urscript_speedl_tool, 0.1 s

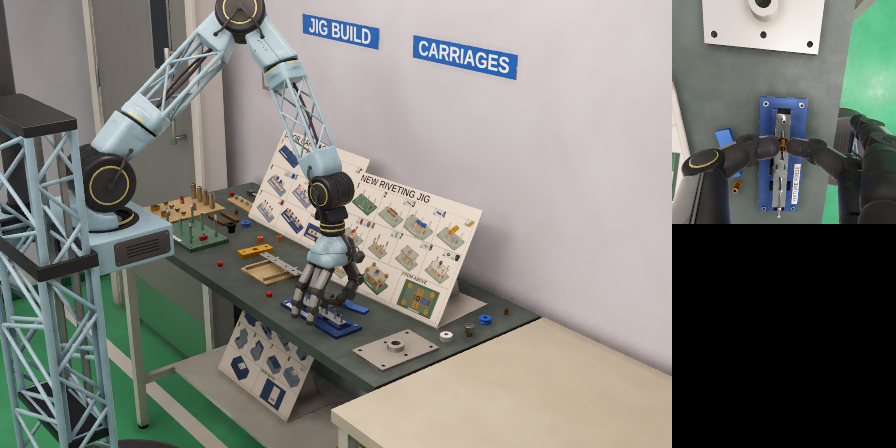R -3 950 1904, 3 99 -11, -79 -4 -61, 6, tips 0 -17 158, 30 95 176, 0 12 160, -30 94 176. Base. Camera 1011, 0 36 93, 100 0 0

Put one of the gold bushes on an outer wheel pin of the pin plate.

speedl(in_tool([0.000, 0.006, 0.016, 0.00, 0.00, 0.00]), a=5)
rq_move(255)
set_thumb([0.000, 0.000, 0.000])
set_index([0.000, 0.000, 0.000])
set_middle([0.000, 0.000, 0.000])
set_ring([0.000, 0.000, 0.000])
set_base([0.000, 0.000, 0.00])
